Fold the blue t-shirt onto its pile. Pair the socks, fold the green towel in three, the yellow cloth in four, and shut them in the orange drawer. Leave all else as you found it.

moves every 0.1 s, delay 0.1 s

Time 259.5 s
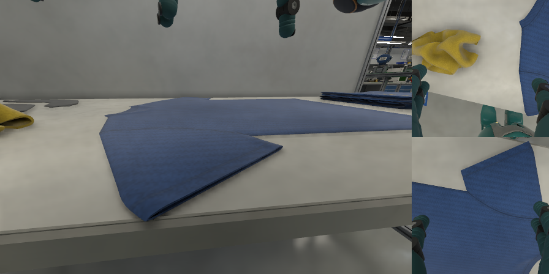C520 R506481301500600500406500466126t500425646i512574647m488574647e564457332 L420468308500600500594500535126t500575645i512426647m488426647e377444258 E480520

hold
R500498500 L500498500
R500493500e501492499 L500493500e500492498
R500487500e502485498 L500486499e501485498
R500482499501500500500e503480497 L500480499501500500500e501480497
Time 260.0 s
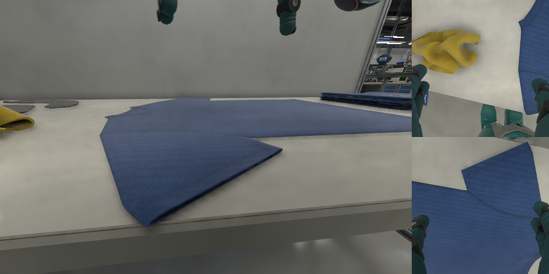C520 R506481301500600500406500466126t500425646i512574647m488574647e564458332 L420467308500600500594500534126t500575645i512426647m488426647e378444257 E480520

R500477499e503476496 L500477500e502477497
R500472500e503472495 L501472500e504474498
R500471500e503472495 L501471499e504474498
R501474500e503474495 L500474499e504476498
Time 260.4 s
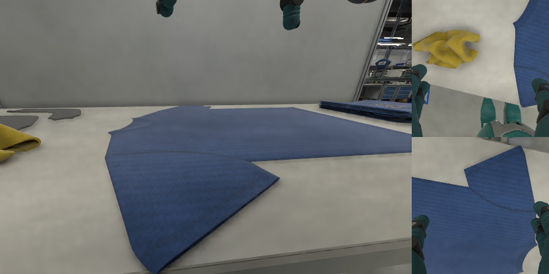C520 R506479300500600501406500466126t500425646i512574647m488574647e565457329 L421466307500600501594500534126t500575645i512426647m488426647e379444255 E480520

R500479500501500500500e504477495 L500478500501500501500e503479497
R500480500e505477494 L500479500e503479497
R500477499e505474493 L500476499e504476496
R500477499e506474492 L500477499e504475495
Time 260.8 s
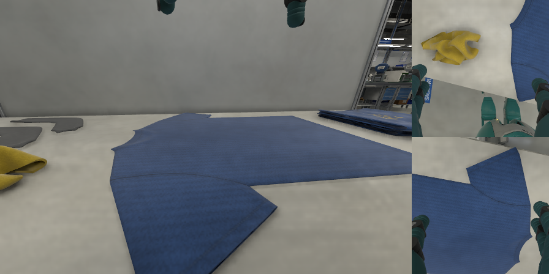C520 R507480299500600502406500466126t500425646i512574647m488574647e567456325 L421465305499600502594501534126t500575645i512426647m488426647e381444253 E480520

R500477499500500501500e506474491 L500477500e505475494
R500478500e506476491 L500478500501500500500e505476494
R501481500501500500500e505478491 L500481499e505479494
R500483500e505479490 L501483499e506480494
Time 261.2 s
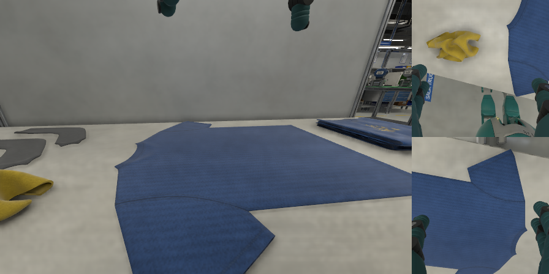C520 R507481297499600502406500466126t500425646i512574647m488574647e570456320 L421467303499600502594500534126t500575645i512426647m488426647e384445249 E480520

R500482500e506478488 L500482500e508478493
R500482500e506479486 L500483501e509478492
R500486500499500500500e507481485 L500487501499500500500e511480492
R500493502e507486484 L499494502498500500500e511485492
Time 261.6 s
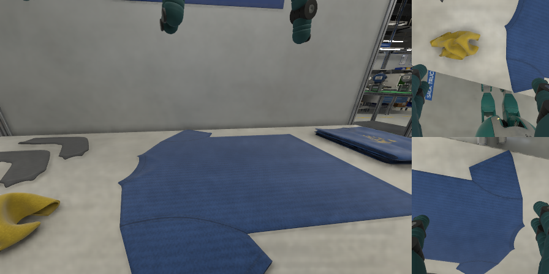C520 R508485296499600502406500466126t500425646i512574647m488574647e573458314 L422471302499600502594500534126t500575645i512426647m488426647e387447245 E480520

R499500502498500499500e503496490 L499503503498500499500e508495496
R499503502 L499506503
hold
hold
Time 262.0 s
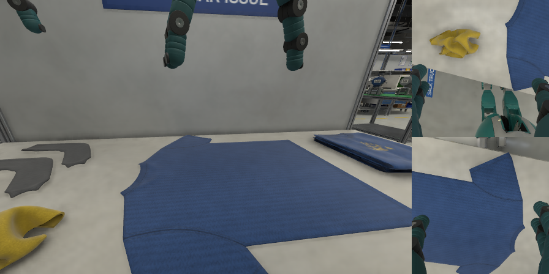C520 R507492297500600499406500466126t500425646i512574647m488574647e574462310 L421479303500600499594500534126t500575645i512426647m488426647e391450243 E480520

hold
hold
E510503
R500499500 E533508
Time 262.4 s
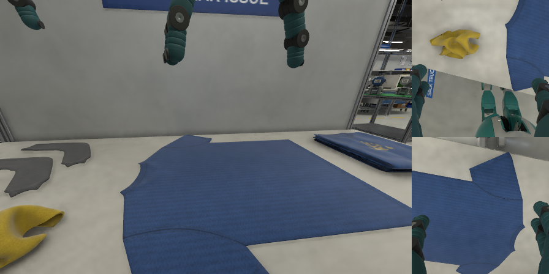C520 R508491297500600500406500466126t500425646i512574647m488574647e574461310 L422477303500600500594500534126t500575645i512426647m488426647e391450243 E480520

E560515
E574518
E565516
hold
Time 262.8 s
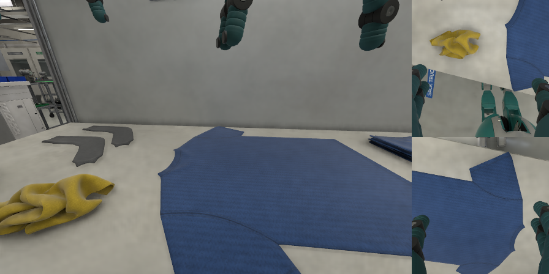C523 R523489292500600500401500490126t500425646i512574647m488574647e591460289 L442476320500600500599500511126t500575645i512426647m488426647e397449269 E494524

hold
hold
hold
hold
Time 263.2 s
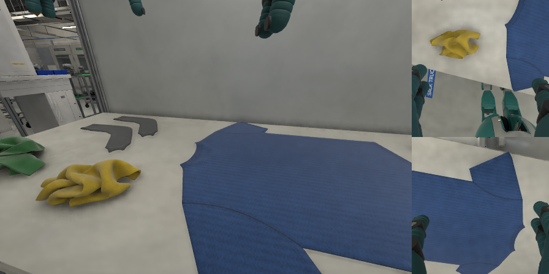C525 R529489290500600500400500500126t500425646i512574647m488574647e597459280 L451476325500600500600500501126t500575645i512426647m488426647e402448278 E500525

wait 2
E506501
E526502
E558504
E591506
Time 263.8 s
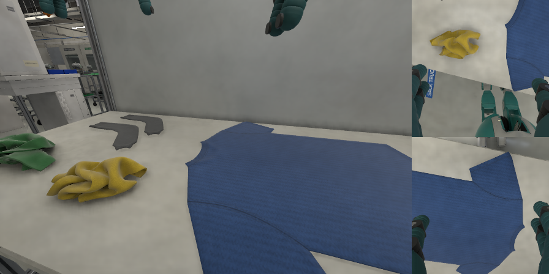C525 R535488286500600500400500509126t500425646i512574647m488574647e601459270 L460475329500600500600500491126t500575645i512426647m488426647e407448288 E506525

E615508
E624508
E616507
E591506
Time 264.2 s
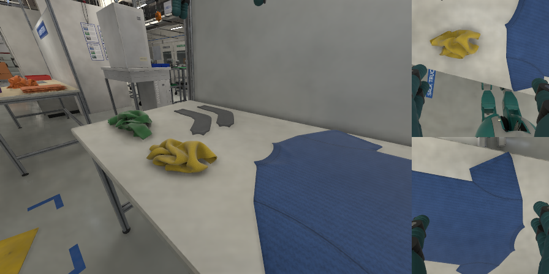C527 R556488264500600500414500551126t500425646i512574647m488574647e608459221 L507475335500600500586500449126t500575645i512426647m488426647e441447321 E531527

E556504
hold
hold
hold
